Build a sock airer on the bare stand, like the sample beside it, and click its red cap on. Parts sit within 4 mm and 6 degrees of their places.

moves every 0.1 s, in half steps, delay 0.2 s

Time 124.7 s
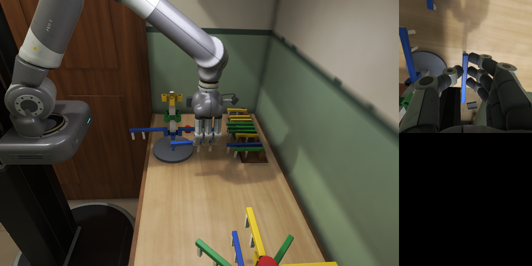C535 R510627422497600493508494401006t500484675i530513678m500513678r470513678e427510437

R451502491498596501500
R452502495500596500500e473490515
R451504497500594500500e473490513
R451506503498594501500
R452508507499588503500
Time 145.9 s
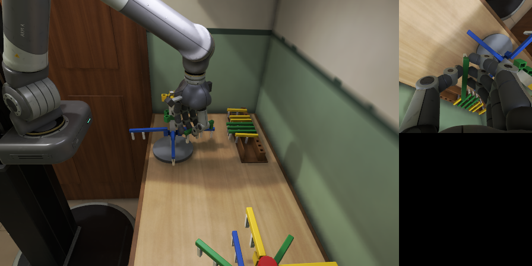C535 R498616423498600508434492575006t500484675i530514678m500514678r470513678e412503411

R392482529499488503500
R405488537
R435498538
R466506530
R488506516
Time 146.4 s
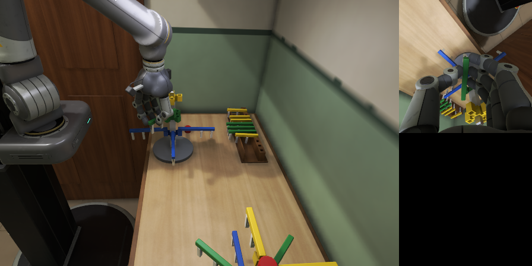C535 R468611429496600507422492563006t500484675i530514678m500514678r470513678e383496426

hold
hold
R500500500503500501500
hold
hold
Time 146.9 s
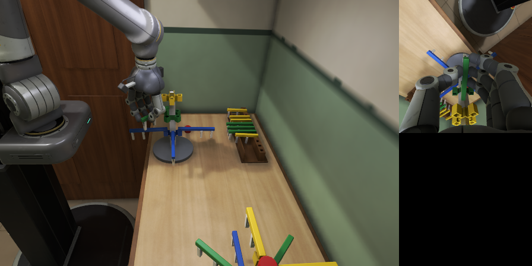C535 R464612433495600507422492563006t500484675i530514678m500514678r470513678e380496428

R499504503500498500500
R499510504499496503500
R499514503
R500514500
R500516500
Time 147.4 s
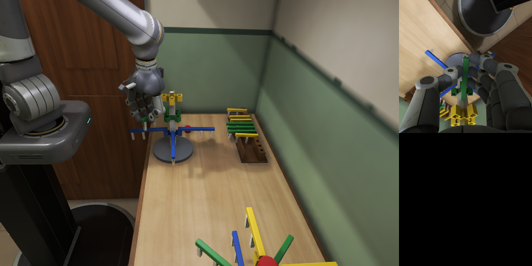C535 R463613433494599508422490561006t500484675i530514678m500514678r470513678e381496427

R500518500
R500520500
R500518500
R500512500
hold
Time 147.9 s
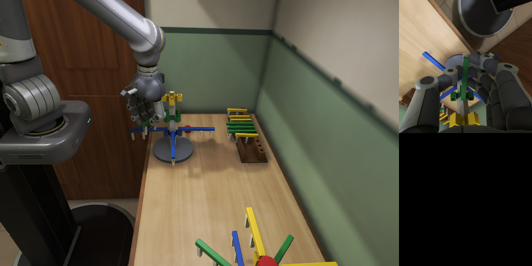C535 R464618433493599508422490561006t500484675i530514678m500514678r470513678e384496426

hold
hold
Rt500511496i500494498m500494498r500494498
Rt500501500i500499500m500499500r500499500
Rt500498500i500501500m500501500r500501500
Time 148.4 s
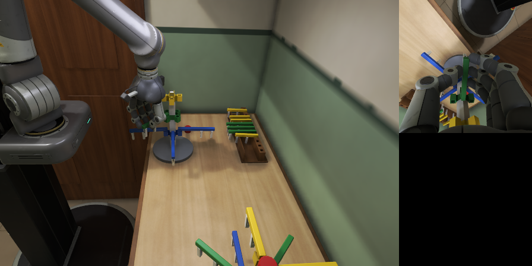C535 R464619433493599508422490561006t500484675i530514678m500514678r470513678e385497425

Rt500497500i500503500m500503500r500503500
Rt500497499i500504499m500504499r500504499
Rt500497500i500504500m500504500r500504500
Ri500502500r500504500
Rt500498500i500501500m500502500
